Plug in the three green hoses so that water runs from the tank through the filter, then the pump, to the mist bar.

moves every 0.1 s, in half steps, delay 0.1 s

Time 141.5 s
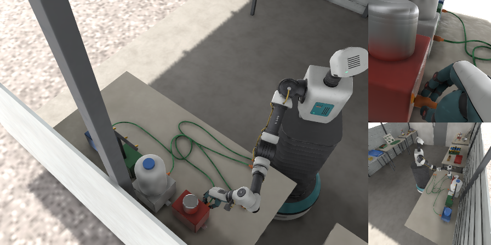C554 R523888404458588479433486573011t513534623i523560625m505560626r490543556l478542551e599861464

R496494476
R497494474
R497496474
R498496481
R501496494
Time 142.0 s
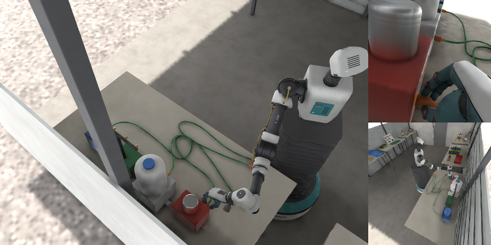C554 R523888404458589480434486573011t512535623i523561625m505561626r490543556l478542551e599860463

R503496504
R506496510
R507496508
Rt503521491m500486493
R506496505
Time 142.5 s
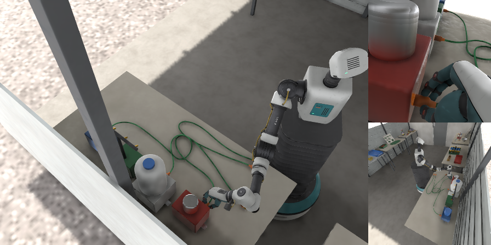C554 R523888404458588477432486572011t514534623i523560625m506560626r490543556l478542551e599864466

hold
hold
Rt501515495i499492497m499491496
R504494502t500504499i500498499m500498499
R504490502t500499500i500502500m500502500
R506484505t500497500i499504500m500504500
